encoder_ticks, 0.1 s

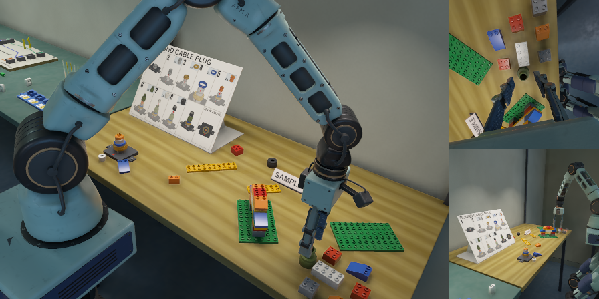R joints 33 38 -18 103 17 43 -150, 370 -362 77, 1 1 -100, -100 1 -1, 53. Torso joints 333. Base. Camera -255 -509 661, 73 45 -52, 56 -83 6
2426,2476,1842,3214,2242,2533,343,53,333,0,0,2048

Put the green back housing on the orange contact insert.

2435,2498,1853,3214,2249,2511,338,53,333,0,0,2048
